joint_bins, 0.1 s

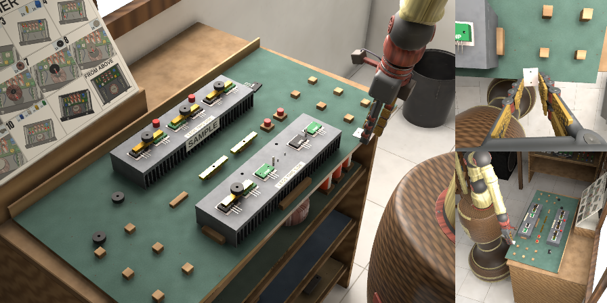R joints 93 -5 53 112 25 13 113, 37 -390 32, 9 -13 -99, -77 -64 2, 31. Torso joints 213. Base. Camera 616 502 890, -20 -72 -67, -96 28 -2

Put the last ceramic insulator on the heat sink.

128 127 124 132 125 130 131 54 128 128 128 128
